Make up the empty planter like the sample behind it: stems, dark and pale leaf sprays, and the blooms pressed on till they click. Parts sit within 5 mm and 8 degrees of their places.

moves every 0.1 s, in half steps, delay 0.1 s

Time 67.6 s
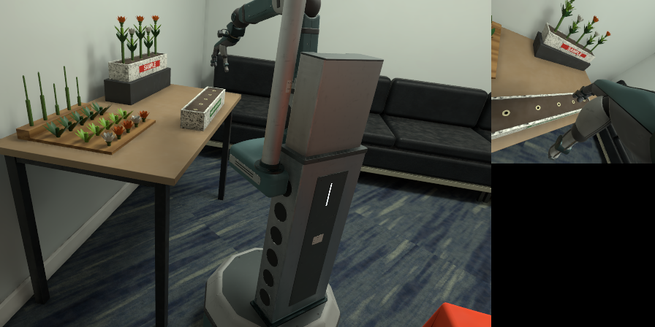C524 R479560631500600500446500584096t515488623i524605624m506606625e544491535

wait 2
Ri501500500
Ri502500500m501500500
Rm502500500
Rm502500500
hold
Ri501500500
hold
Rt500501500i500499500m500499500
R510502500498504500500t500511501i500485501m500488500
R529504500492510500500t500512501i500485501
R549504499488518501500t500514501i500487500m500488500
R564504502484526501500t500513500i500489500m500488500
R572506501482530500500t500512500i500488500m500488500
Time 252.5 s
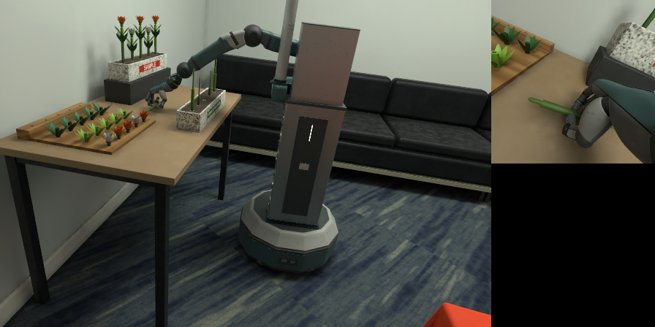C524 R402621652490595469405500531003t518534606i518560607m506544566e511528669

R502472500
R500484500
hold
hold
hold
hold
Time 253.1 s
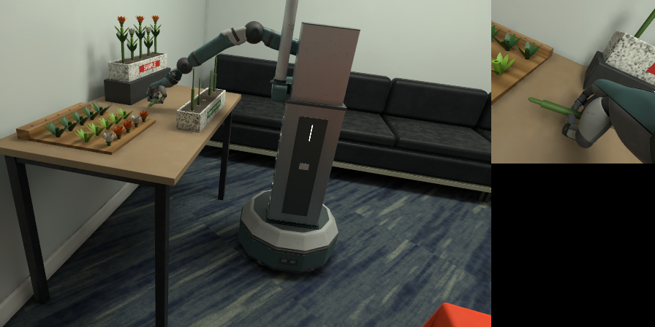C524 R402617652490595469405500531003t518534606i518560607m506544566e512524670

R506476501502498502500
R513454503505494503500
R522440507510488510500
R526444509517482513500
R528450508522478516500
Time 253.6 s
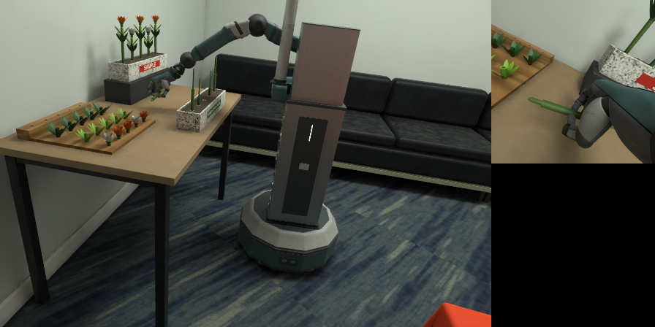C524 R406606654486596475403492523003t518534606i518560607m506544566e516513670

R530456506524476515500
R530462506524478515500
R528464506524478515500
R528468504524478515500
R528470504524480515500
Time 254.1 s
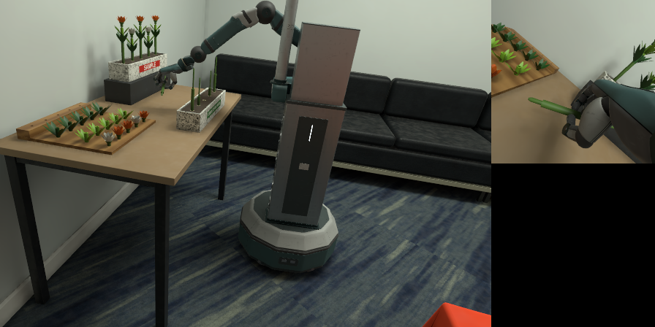C524 R412597656476597490403476502003t518534606i518560607m506544566e522502671

R527472502524480515500
R527472502524480517500
R529474502526480517500
R529476500526482515500
R529478500526482515500
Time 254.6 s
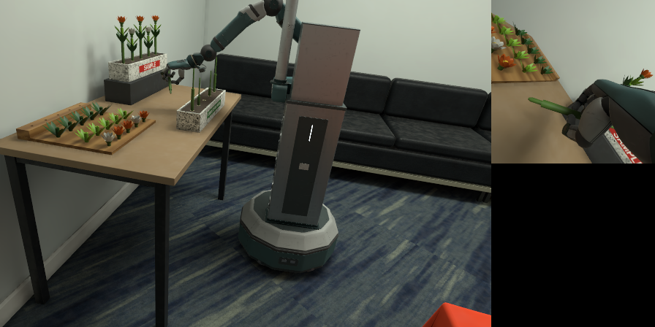C524 R419590658462592507409464478003t518534606i518560607m506544566e529493671

R529478500526482517500
R528476498526484517500
R530478497526484515500
R530480497528484516500
R530480497528486516500
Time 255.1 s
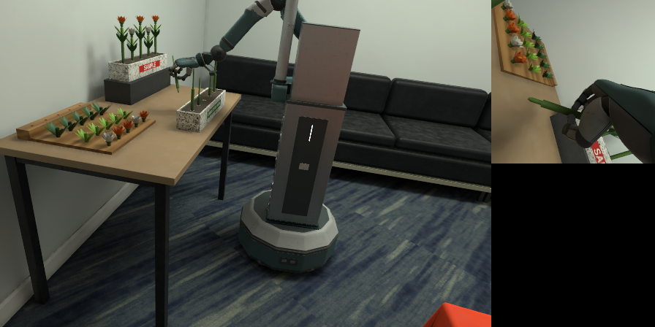C524 R426583658447582521420460455003t518534606i518560607m506544566e535487670

R531480499526486517500
R531478499526488517500
R533480499528488516500
R533480499529488518500
R534480499529488518500
